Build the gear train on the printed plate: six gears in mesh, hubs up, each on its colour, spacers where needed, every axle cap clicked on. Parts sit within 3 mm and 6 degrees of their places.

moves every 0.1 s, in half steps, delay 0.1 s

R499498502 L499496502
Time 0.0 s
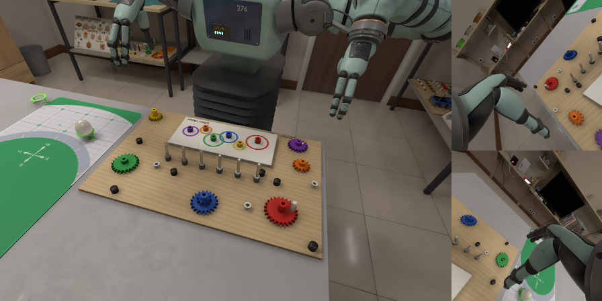C542 R453546378500600500463500407081t513490603i518589604m503590605e405486448 L559560358500600500536500593081t513510603i518411604m503410605e633534411

hold
Li501500500
Lm501500500
Li502500500m502500500
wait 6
Ri501500500
Rm501500500
Ri502500500m502500500
hold
hold
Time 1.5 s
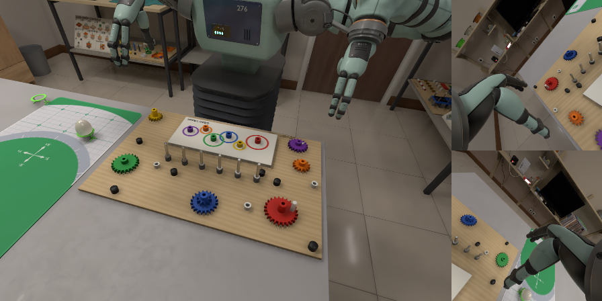C542 R453546378500600500463500407081t513490603i520589604m505590605e405486448 L559560358500600500537500593081t513510603i520411604m505411605e633533411

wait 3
B496501501
B484505505
R502494508 B470510509
B458513513
B450515515
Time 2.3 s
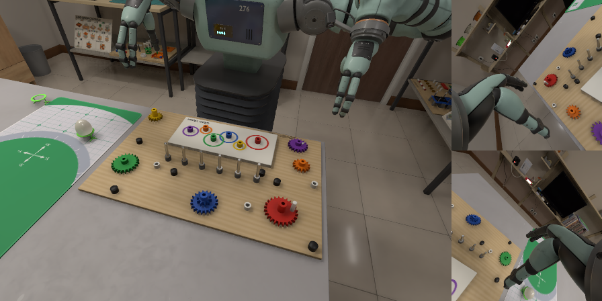C542 R458547381501600501465501406081t513490603i520589604m505590605e410486452 L564561363501600501535499594081t513510603i520411604m505411605e639534418

B447516516
B450515515
B458513512
B470510509
B484505505
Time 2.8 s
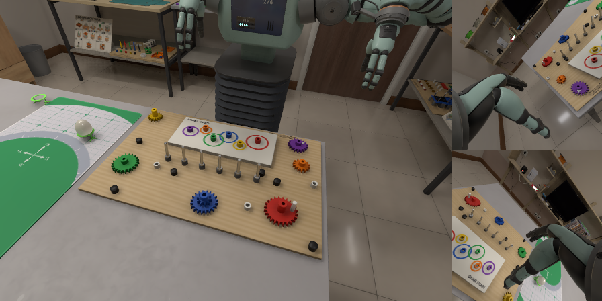C542 R483546402500600500470500405081t513490603i520589604m505590605e429486468 L589560390500600500530500595081t513510603i520411604m505411605e659533446

hold
hold
hold
hold
hold
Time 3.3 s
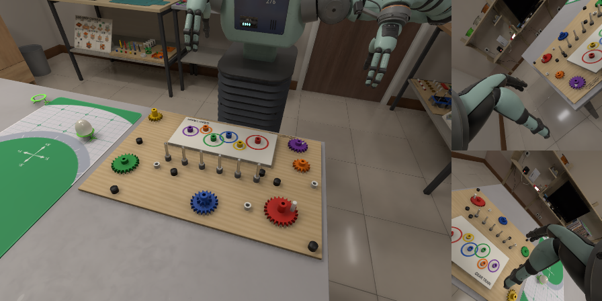C542 R484547404500600501471501404081t513490603i520589604m505590605e432487470 L591560392500600501529499596081t513510603i520411604m505411605e662533451

L503496508
hold
hold
hold
R489508498t500501500i500497501m500499500 L488502492t500499500i500503501m500501500
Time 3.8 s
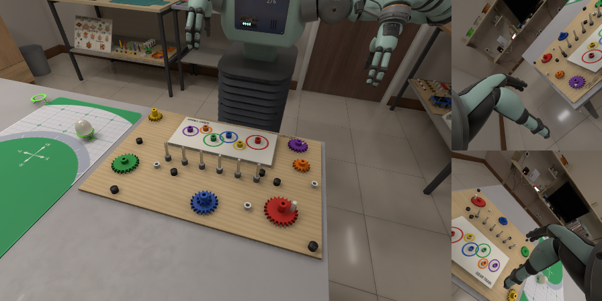C542 R485546404500600500471500404081t513490603i520589604m505590605e432486470 L592560393500600500529500596081t513510603i520411604m505411605e662533451

R481518493t500506501i500491501m500493500 L478508482t500494501i500509501m500507500
R472524489t500511501i500486501m500488500 L468512471t500489501i500514501m500512500
R469528487t500515501i500488500m500488500 L465512466t500485501i500512500m500512500e450342491
R467532486t500513500i500490500m500488500 L469512463t500487500i500510500m500512500e407292501
R461536485t500512500i500489500m500488500 L462514458t500488500i500511500m500512500e384338478
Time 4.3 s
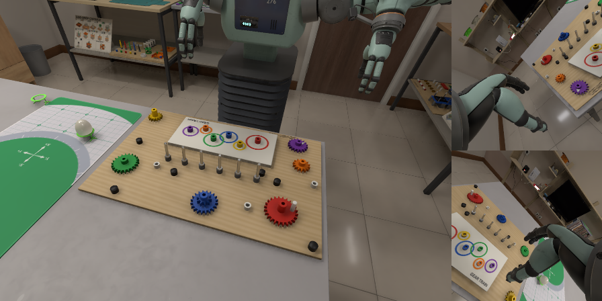C542 R480552402500600500471500404066t513499605i520576606m505579605e429490470 L586564386500600501529499596066t513501605i520424606m505421605e656512448

R456542482t500512500i500488500m500488500 L453518452t500488500i500512500m500512500e394416452
R457546477t500513500i500489500m500488500 L448524448t500487500i500511500m500512500e418472438
R457546477t500511500i500492500m500488500 L448526446t500489500i500508500m500512500e436502436
R458544479t500508500i500494500m500495500 L450524448t500492500i500506500m500505500e444516439
R458544479t500503500i500496500m500495500 L450524448t500497500i500504500m500505500e449524442
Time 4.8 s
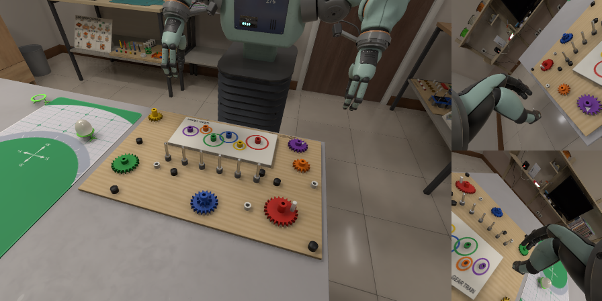C542 R469564396500600500471501404032t513517605i520561606m505562605e424498469 L573570373501600501529499596031t513483605i520439606m505438605e630489437

R456542480t500499500i500498500m500499500 L450522448t500501500i500502500m500501500e451532444
R458542481t500507499i500495499m500494499 L451522452t500493498i500505499m500506499e460542448
R467534486t500502500i500499500m500498500 L461518462t500498500i500501500m500502500e476550456
R478522490t500506499i500497499m500497499 L473512472t500494499i500503499m500503499e494552467
R491508496t500498500i500502500m500501500 L488502488t500502500i500498500m500499500
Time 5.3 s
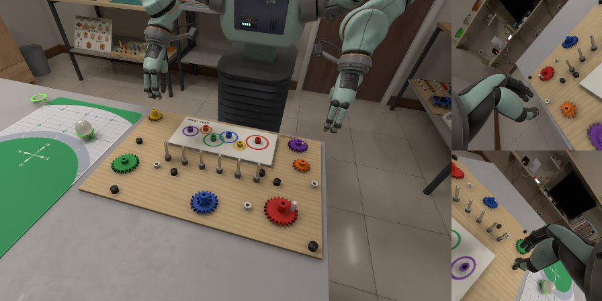C542 R457576390500600501471501404019t513524604i520555605m505556605e421505468 L560577359501600501529499596019t513476604i520445605m505445605e619498424

R498498500 L498498498t500502500
hold
hold
hold
R500498502
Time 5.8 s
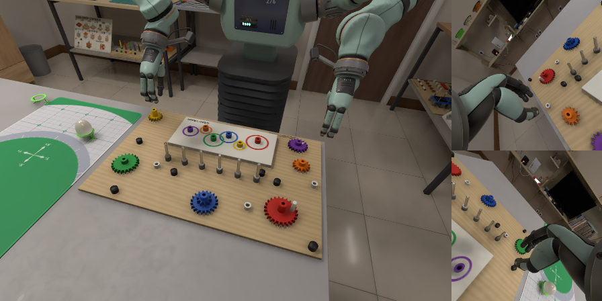C542 R456578389500600500471500404022t513522604i520557605m505556605e420506468 L559577357500600500529500596022t513478604i520443605m505444605e619502422

R501496504 L501496504
R501494504 L501494506
hold
hold
hold
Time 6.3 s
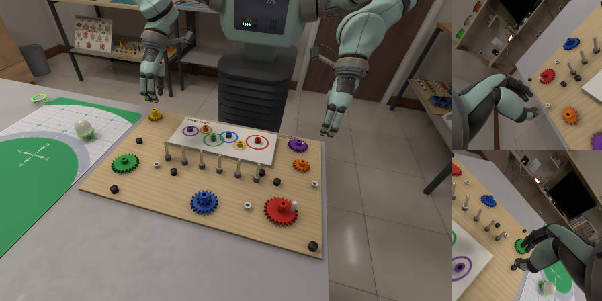C542 R456577389500600500471500404022t513522604i520557605m505556605e420506468 L559577358500600500529500596022t513478604i520443605m505444605e620502422

R500496502 L500496502
hold
R501494504e500506498 L500494502e502510498
Re498512498 Le506518497
R500496502e496518499 L500496502e510522498
Re494518499 L500494502e510524498
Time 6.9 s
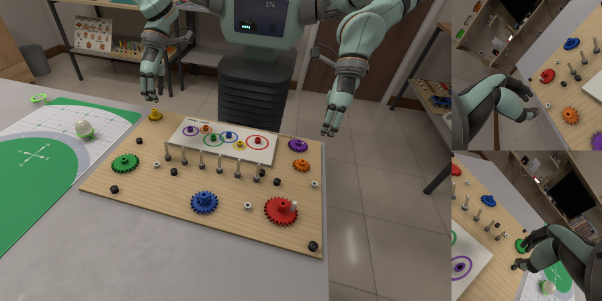C542 R456577390500600500470500404022t513522604i520557605m505556605e420507468 L559577358500600500529500596022t513478604i520443605m505444605e621504422

R500494502e494522499 Le512528498
Re494524499 Le512532498
R501494504e492530499 L501494504e512536498
Re492532499 Le511540496
Re492532499 Le511542496
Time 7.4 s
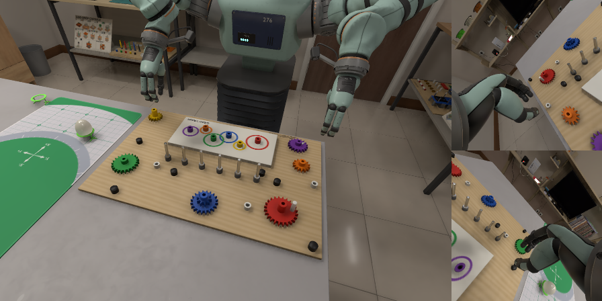C542 R456577390500600500470500404022t513522604i520557605m505556605e418513469 L559577358500600500529500596022t513478604i520443605m505444605e625512422

Re493534497 L500494502e509546494
Re491540497 Le511552492
R500496502e491542496 Le508554490
Re493542493 Le506552489
R500496502e495542493 L498496502e504552487
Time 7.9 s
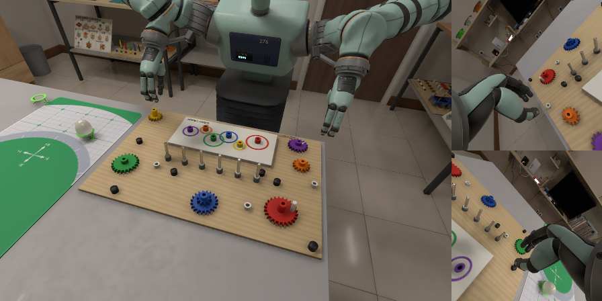C542 R456577390500600500471500404022t513522604i520557605m505556605e415523470 L559577358500600500529500596022t513478604i520443605m505444605e629525421

Re496536491 L500498502e502544487
R500498502e496532491 L500498502e500538488
R500498502e499524492 Le498528490
Re498522490 L501500504
R500500502 L500500502
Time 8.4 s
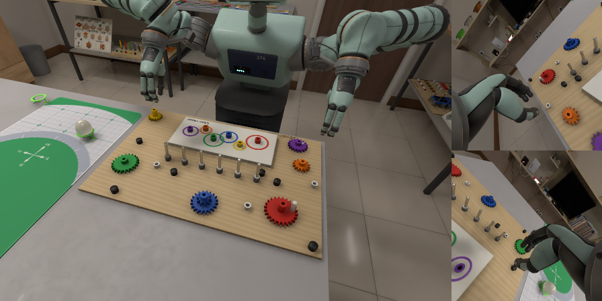C542 R456577390500600500471500404022t513522604i520557605m505556605e413532469 L559577358500600500529500596022t513478604i520443605m505444605e631537418

hold
hold
hold
hold
hold
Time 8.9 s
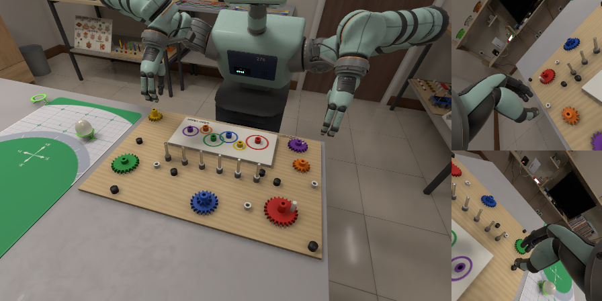C542 R456577390500600500471500404022t513522604i520557605m505556605e413533469 L559577358500600500529500596022t513478604i520443605m505444605e631538418

E500499
E495487
E487463
E480440
E477432
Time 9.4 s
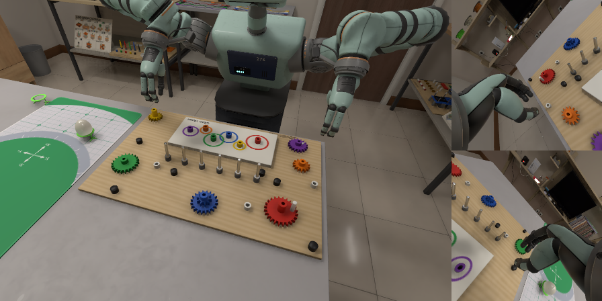C542 R456577390500600500471500404022t513522604i520557605m505556605e413534469 L559577358500600500529500596022t513478604i520443605m505444605e631538418

E482447
hold
hold
hold
hold
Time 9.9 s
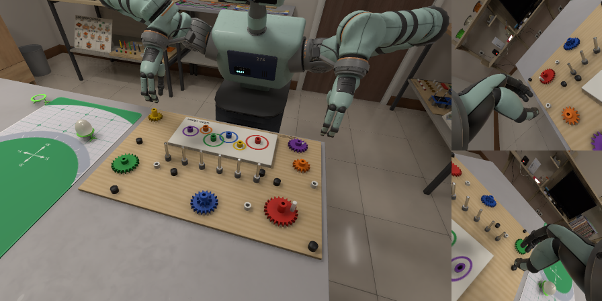C542 R456577389500600500471500404022t513522604i520557605m505556605e413534469 L559577358500600500529500596022t513478604i520443605m505444605e631538418

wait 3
L502496501
L512492499498496501500
L527486494496492499500
L545478489494490500500
L560474485494486502500
L575472484492480502500e528510523
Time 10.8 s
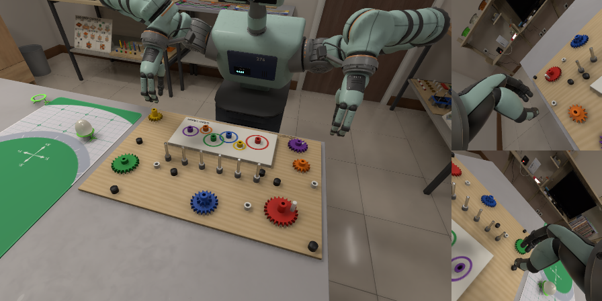C542 R456577389500600500471500404022t513522604i520557605m505556605e413534469 L565575356500600497524503597022t513478604i520443605m505444605e634539420

L587474485492478502500e531512528
L594478485493476504500e535522527
L594486487496476507500e538534522
L590498488498478509500e536544515
L580512489501480512500e531552506
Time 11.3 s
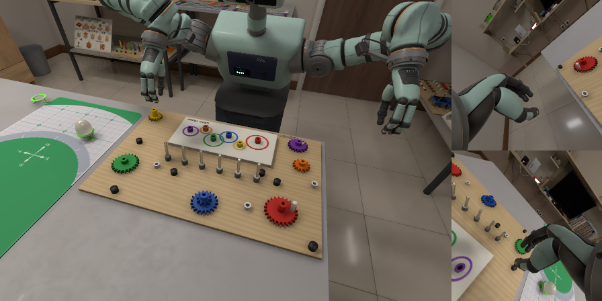C542 R456577389500600500471500404022t513522604i520557605m505556605e413534469 L588570350495600491504509600022t513478604i520443605m505444605e644546427

L563528488504484513500e524560495
L537540485506488513500e513566480
L507546481510496512500e501564466
L478548481511504509500e487558454
Re499504496 L451544481508510506500e473556443
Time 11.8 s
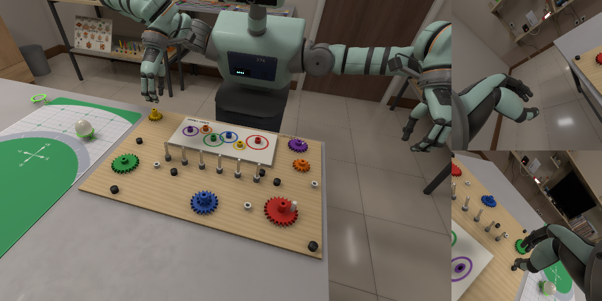C542 R456577389500600500471500404022t513522604i520557605m505556605e413534469 L601578345484599496491503600022t513478604i520443605m505444605e650565424

L425536480507514504500e459554431
L406524484506518500500e447542426
L394514487503522497500e439528426
L390502493500524492500e434514432
L390492501497524490500e432502439
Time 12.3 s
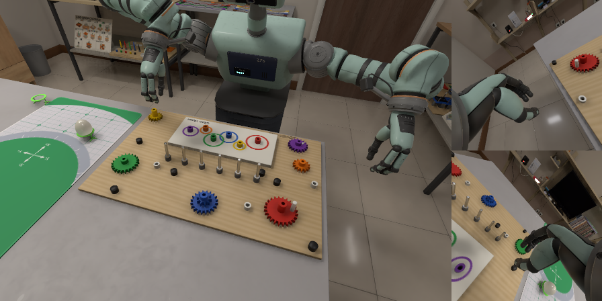C542 R456577389500600500471500404022t513522604i520557605m505556605e413534469 L580588340483598506506495600022t513478604i520443605m505444605e639575407

L397482505495522489500e432494445
L410480507492520488500e437488454
L424480510492518488500e444486464
L439478512493514490500e455486474
L455482511494510493500e465488481
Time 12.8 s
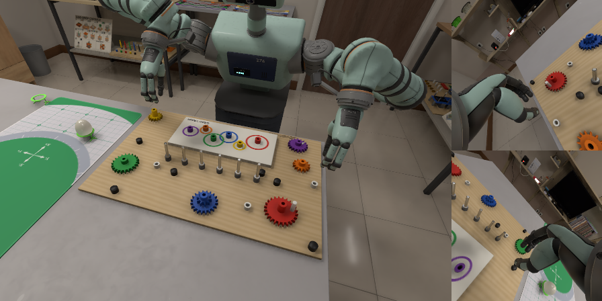C542 R456577389500600500471500404022t513522604i520557605m505556605e413534469 L554585341496600504525498597022t513478604i520443605m505444605e622572394

L473488508494506495500
L487492504
L497496503
hold
hold
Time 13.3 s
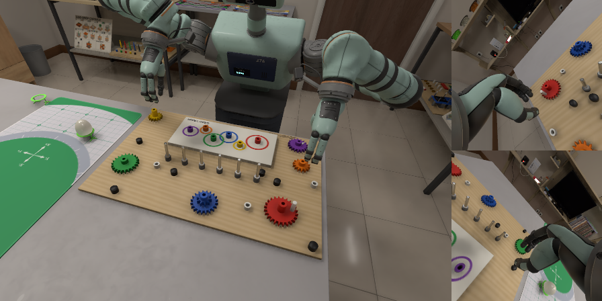C542 R456577389500600500471500404022t513522604i520557605m505556605e413535469 L547583342500600500529500596022t513478604i520443605m505444605e617570392

R502496493
R507500481
R513518461
R519540444
R521556436
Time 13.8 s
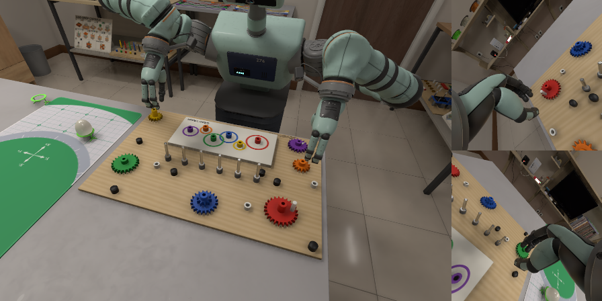C542 R458580383500600501471501404022t513522604i520557605m505556605e415535464 L547583343500600500529500596022t513478604i520443605m505444605e617570392

R521560438
R519556451e526522447
R513552465
R506552484
R501552496498502501500
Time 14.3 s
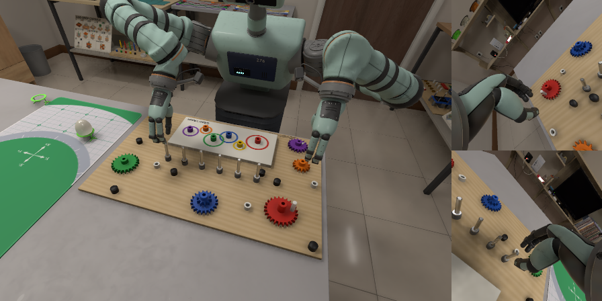C542 R462596369500600501470501404022t513522604i520557605m505556605e421540450 L547583342500600500529500596022t513478604i520443605m505444605e617569392

R500540500
R501524502
R499510504
hold
hold
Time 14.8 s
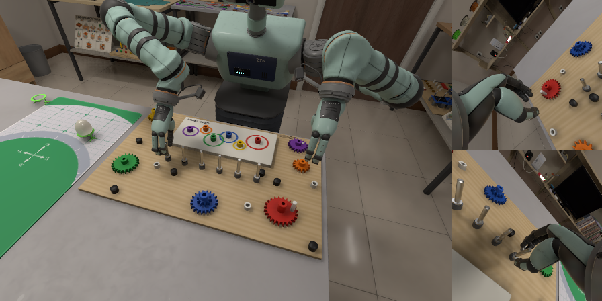C542 R462605369500600500470500405022t513522604i520557605m505556605e421544447 L547583342500600500529500596022t513478604i520443605m505444605e617570392

R501496502
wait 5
R499496502
hold
hold
hold
Rt500505500i500496500m500496500
hold
Ri500496500m500496500
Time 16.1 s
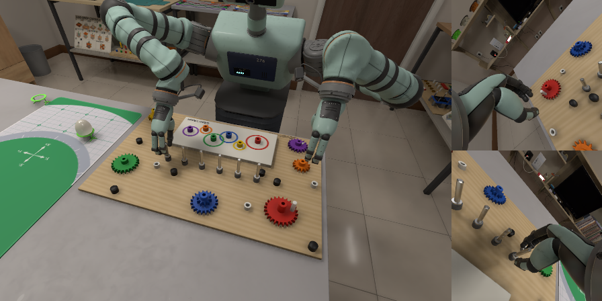C542 R462605369500600500470500405019t513523604i520555605m505555605e421544447 L547583342500600500529500596022t513478604i520443605m505444605e617570392

Rt500504500i500496500m500495500
Rt500504500i500496500
Ri500496500m500495500
Rt500504500i500495500m500495500
Rt500504500i500495500m500495500
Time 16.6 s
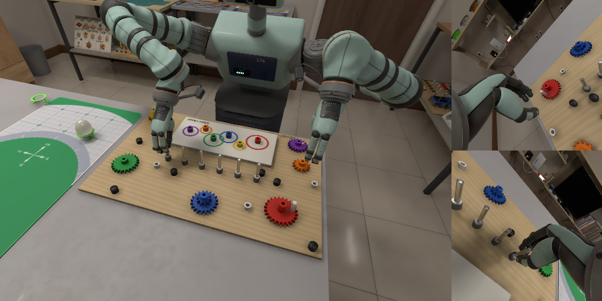C542 R462605369500600500470500405007t513529604i520549605m505548605e421544447 L547583342500600500529500596022t513478604i520443605m505444605e617570392

Rt500504500i500495500m500495500
Ri500495500m500496500
Rt500502499i500499499m500500499
hold
hold
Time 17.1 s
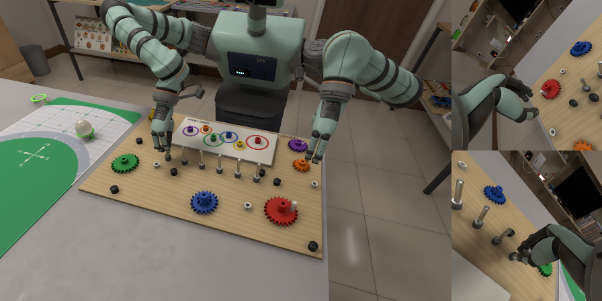C542 R462605369500600500470500405001t513531605i520545606m505544605e421544447 L547583342500600500529500596022t513478604i520443605m505444605e617570392

hold
hold
R501474504t500501500m500499500
R502452506
R508440519
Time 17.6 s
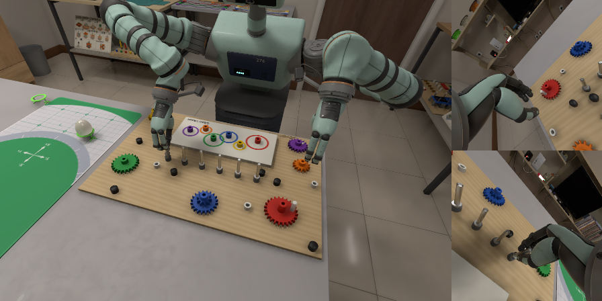C542 R462601369500600500470500405002t513532604i520546605m505545605e421543448 L547583342500600500529500596022t513478604i520443605m505444605e617570392

R515440537
R523454558
R531472576
R534490586
R534504586
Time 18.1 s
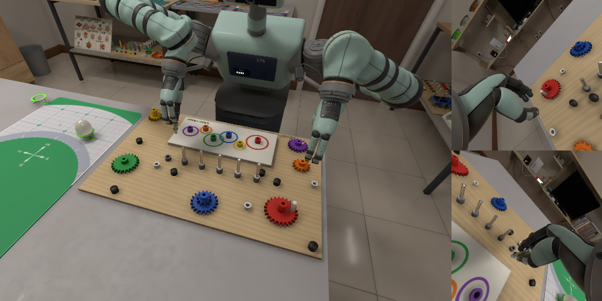C542 R468590383500600499470499405002t513531604i520546605m505545605e420536455 L547583342500600500529500596022t513478604i520443605m505444605e617570392

R530516575502498499500
R523524558
R512524534
R504518515
R502508506
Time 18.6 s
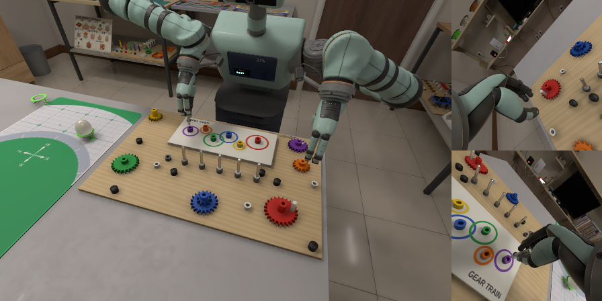C542 R475596397500600500471500404002t513531604i520546605m505545605e418535458 L547583342500600500529500596022t513478604i520443605m505444605e617570392

hold
hold
Rt501502500
hold
hold
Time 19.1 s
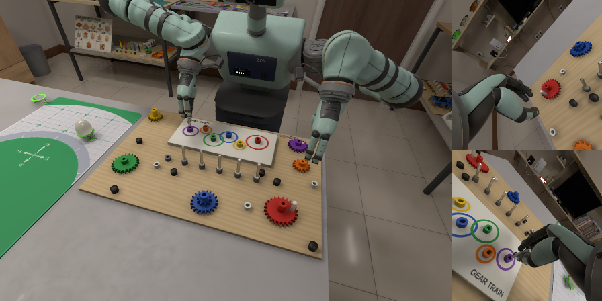C542 R475597398500600500471500404002t513532605i520546605m505545605e418535458 L547583342500600500529500596022t513478604i520443605m505444605e617570392

hold
R501498504t500501499
R501500504
R501506504
R501510502
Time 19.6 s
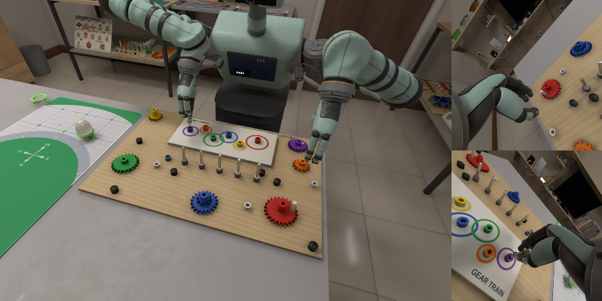C542 R475597398500600500471500404002t513532604i520547605m505545605e418536457 L547583342500600500529500596022t513478604i520443605m505444605e617570392

R501508502
R501508502
R500508500
R500508500
R501506502
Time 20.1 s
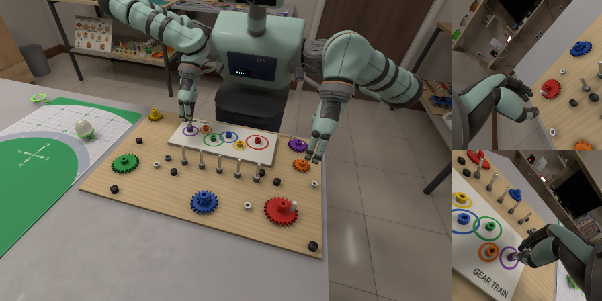C542 R475600398500600500471500404002t513531604i520547605m505545605e418537456 L547583342500600500529500596022t513478604i520443605m505444605e617570392

R499504502
hold
R501498502
hold
hold
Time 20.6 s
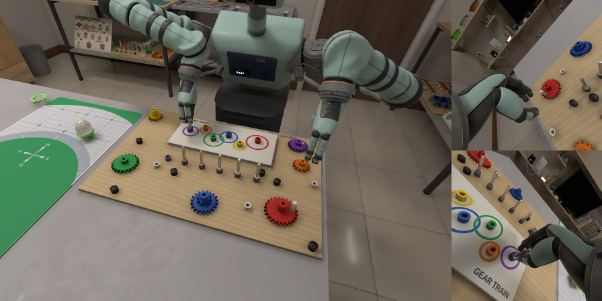C542 R475602398500600500471500404002t513532604i520547605m505545605e418538456 L547583342500600500529500596022t513478604i520443605m505444605e617570392

hold
Rt500501500
Rt500499500i500500501
Ri500501500m500501500
Rt500498500i500502500m500502500
Rt500497500i500503499m500503500
Rt500497500i500504500m500504500
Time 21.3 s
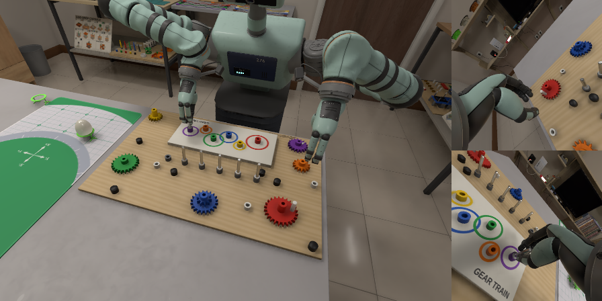C542 R475602398500600500471500404004t513530604i520547605m505546605e418538456 L547583342500600500529500596022t513478604i520443605m505444605e617570392

Rt500492500i500508500m500510500
Rt500494500
hold
hold
Rt500499500
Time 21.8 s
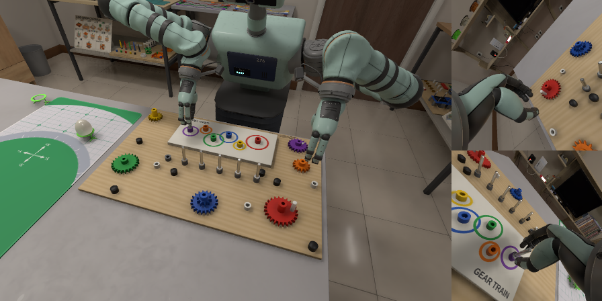C542 R475602398500600500471500404020t513523604i520556605m505556605e418538456 L547583342500600500529500596022t513478604i520443605m505444605e617570392

hold
R499484502
R499462502
R501442502498500499500e503476518
R501430502
R500436487
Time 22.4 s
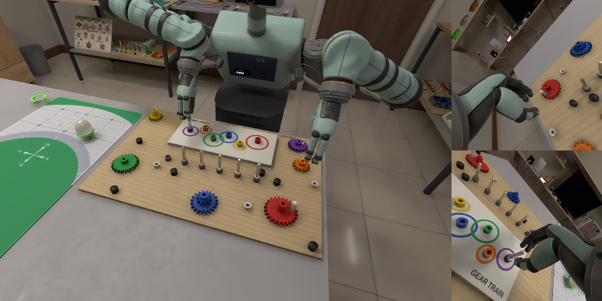C542 R475595398500600500471500404021t513522604i520556605m505557605e418534458 L547583342500600500529500596022t513478604i520443605m505444605e617569392

R499458463
R500482437
R499504417500502500500
R500518408
R501530410
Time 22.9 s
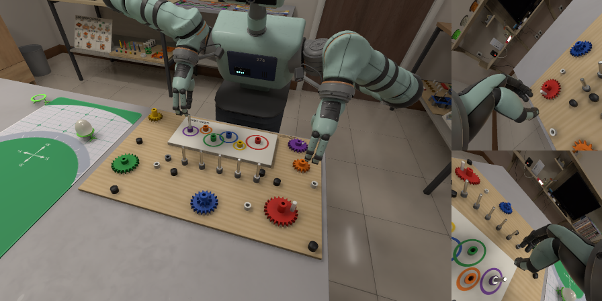C542 R475586385501600500470500405021t513522604i520556605m505557605e423532454 L547583342500600500529500596022t513478604i520443605m505444605e617569392

R500536421
R499538440
R498542463
R498548486
R499546498
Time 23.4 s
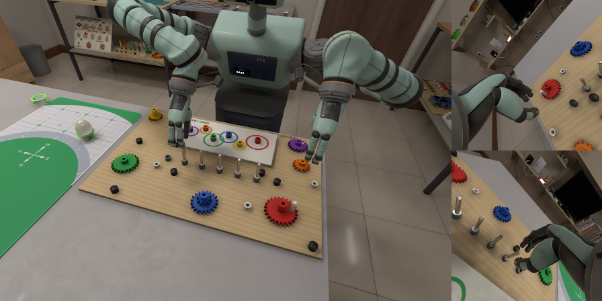C542 R474597365501600500470501405021t513522604i520556605m505557605e429540442 L547583342500600500529500596022t513478604i520443605m505444605e617569392

R501534502
R499518504
hold
R501498502
R501498502
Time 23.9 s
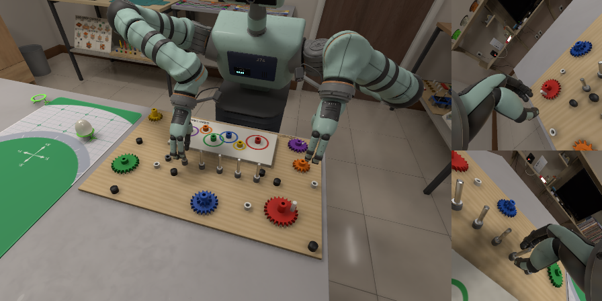C542 R474605365501600500470500405021t513522604i520556605m505557605e429544440 L547583342500600500529500596022t513478604i520443605m505444605e617569392

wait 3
Rt500504500i500496500m500496500
hold
Rt500504500i499496500m500496500
Rt500504500i499495500m500496500
Rm500496500
